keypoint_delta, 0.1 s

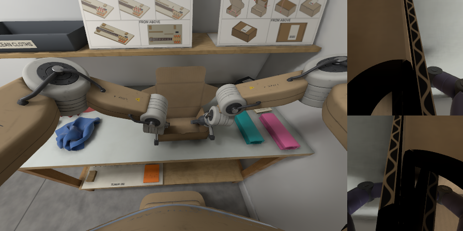R 150 498 383, -5 84 54, -100 -1 -7, 28, tips 0 -22 130, 0 22 131. L -82 499 368, -8 81 58, -100 -5 -7, 5, tips 0 12 130, 0 -10 130. Base. Head -3 49. Camera 1313, 0 75 66, 100 0 0

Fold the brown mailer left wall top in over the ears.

R500501502497504492506504494t500504500i500499500 L501513494502492510492492510t500495497i500504497 B500500500
